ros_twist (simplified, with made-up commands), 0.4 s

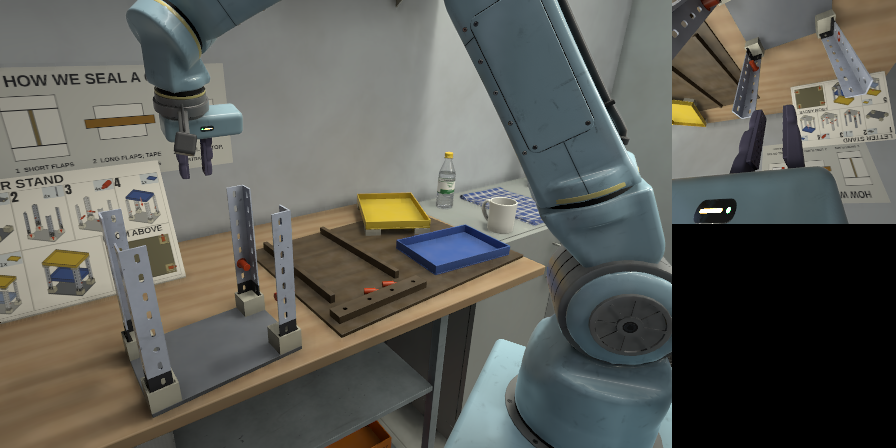R 602 108 326, 24 -13 -96, 42 91 -2, 21. Base. Camera 90 480 480, 52 -77 -38, -83 -56 -1

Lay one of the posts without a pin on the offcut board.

twist: {linear: {x: 0.032, y: 0.010, z: -0.019}, angular: {x: 0.06, y: -0.09, z: 0.72}}
gripper: {position: 0.021}
cmd_vel: {linear: {x: 0.000, y: 0.000}, angular: {z: 0.000}}
